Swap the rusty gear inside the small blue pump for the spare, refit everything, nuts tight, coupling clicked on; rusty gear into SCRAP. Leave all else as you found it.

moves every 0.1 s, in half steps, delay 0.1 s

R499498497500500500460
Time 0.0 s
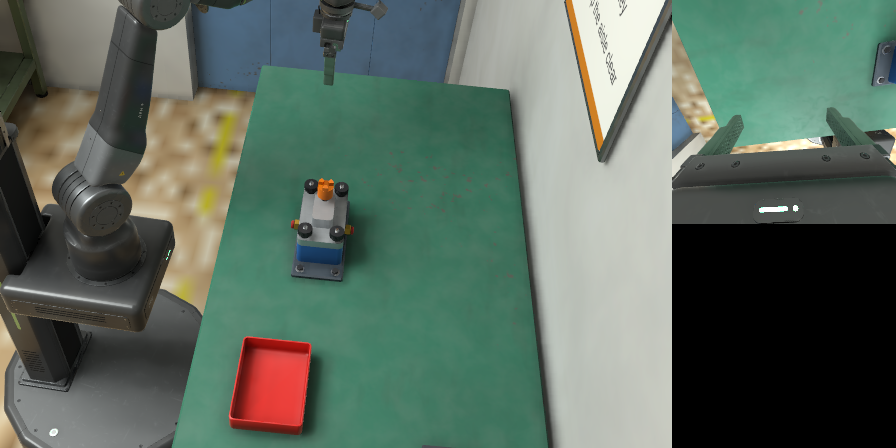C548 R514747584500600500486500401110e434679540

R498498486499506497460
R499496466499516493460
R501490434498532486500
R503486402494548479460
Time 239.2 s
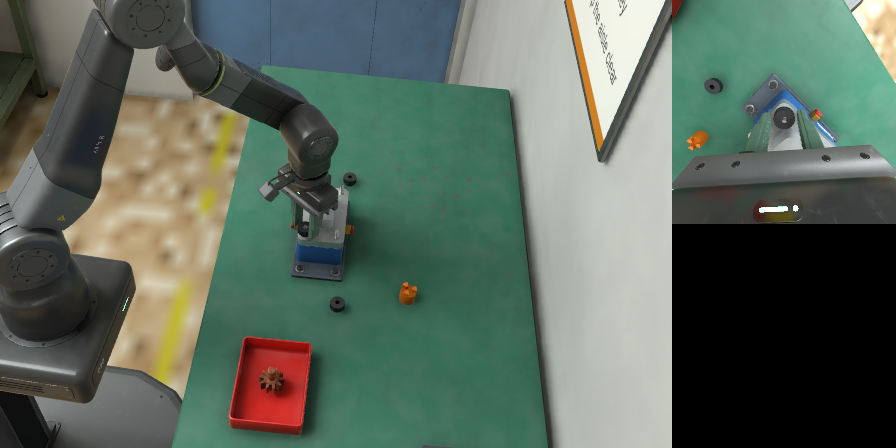C548 R503768488500600500425500566034e444640473

R496488498500390500500
R498492499500390500500
R498496499500390500500
R499498497500390500500
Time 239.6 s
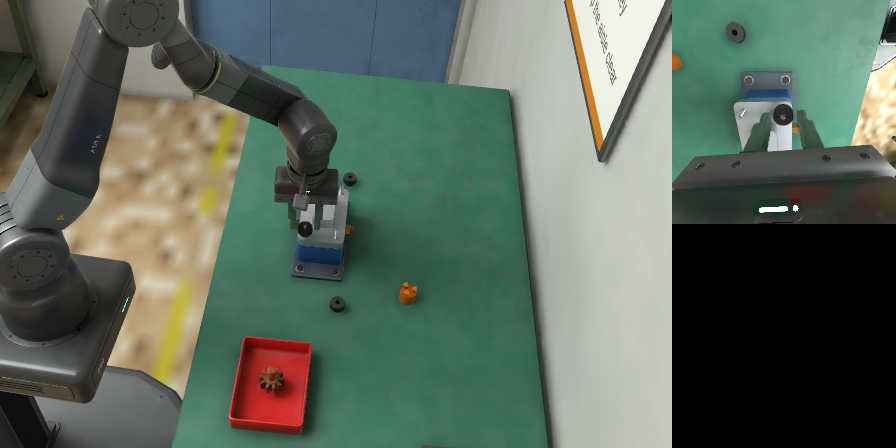C548 R503766488500600500400500491034e442639472

R499498497498390499500
R498500499498390499500
R498500499500390500500
R499498497500390500500
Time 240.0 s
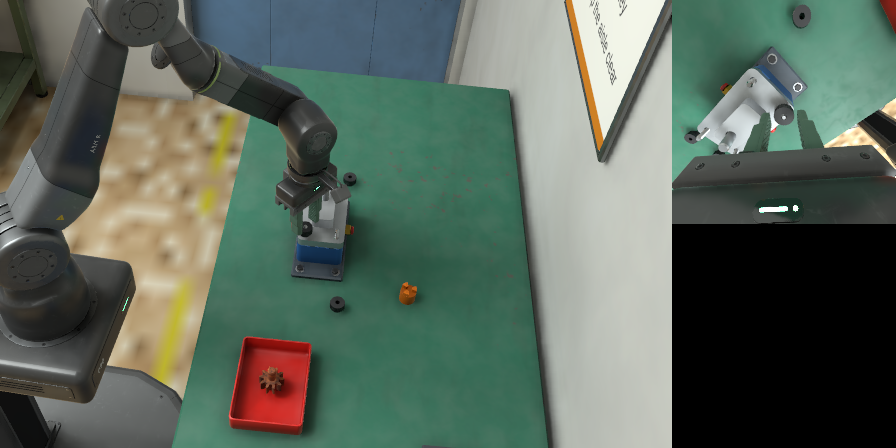C548 R503766488501600500439500421034e442639472

R497498496500390500500
R496498498500388500500
R498498499500388500500
R498498499498390499500
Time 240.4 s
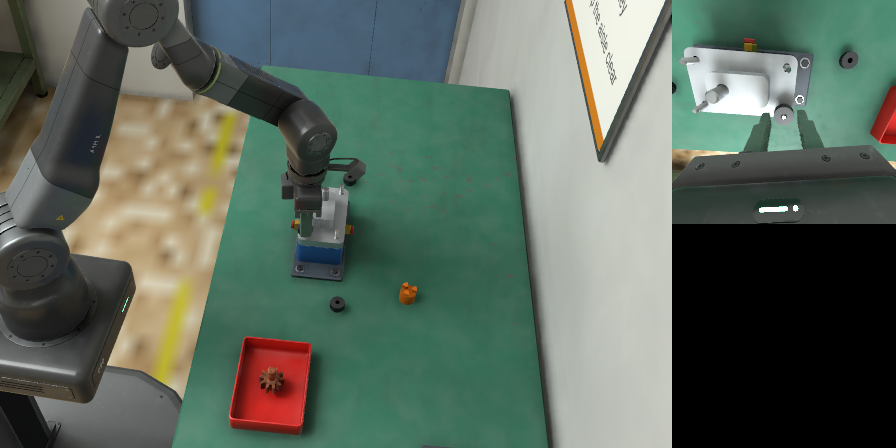C548 R503766488500600500518500402034e442639472

R498500499498390499500
R498500499500390500500
R499498497500390500500
R499498497500390500500
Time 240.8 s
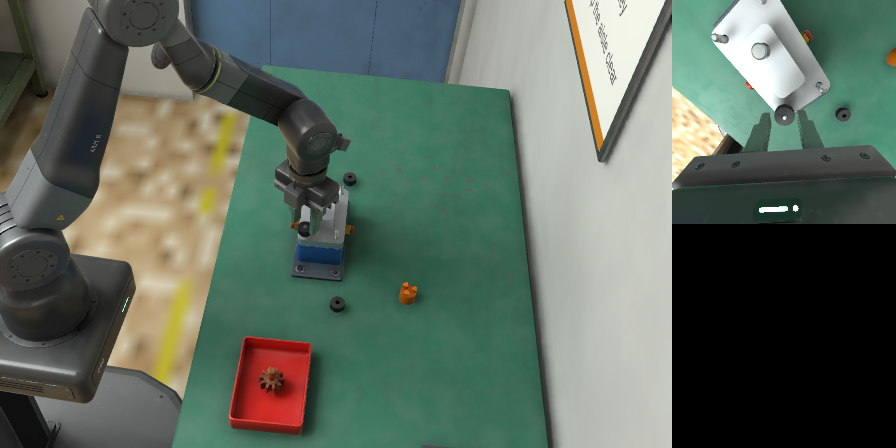C548 R503766488500600500585500448034e442639472

R496498498500390500500
R498498499500390500500
R498498499500390500500
R498500499498390499500
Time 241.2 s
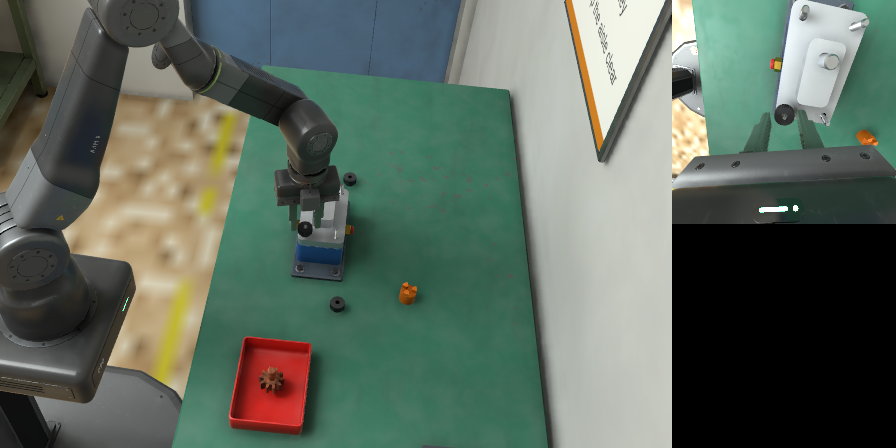C548 R503766488500600500596500528034e442639472

R496500498498390499500
R496498498500390500500
R499498497500390500500
R499498497500390500500
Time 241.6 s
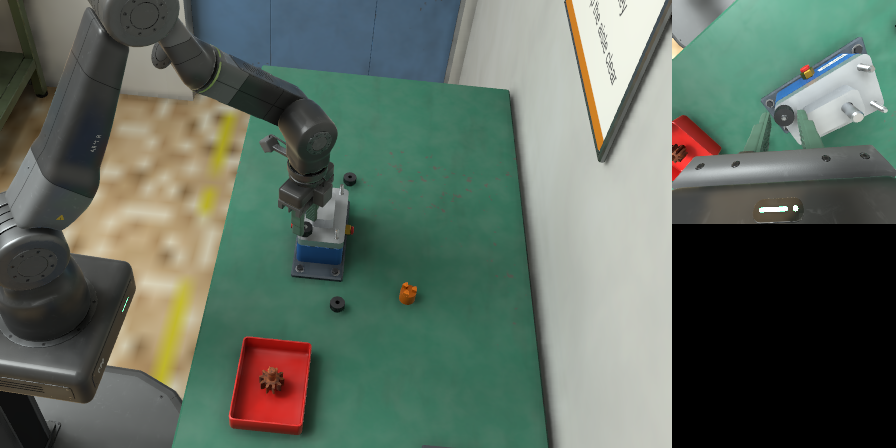C548 R502766488500600500544500590034e442639472

R498500499500392500500
R498506499500426500500
R498514499
R498512499502496501500
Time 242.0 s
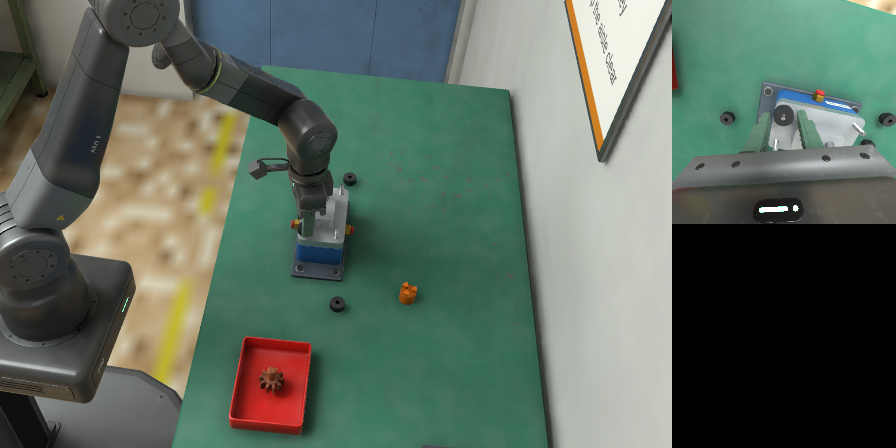C548 R503767488500600500474500597034e442639473

hold
R499498497501500498500
hold
hold
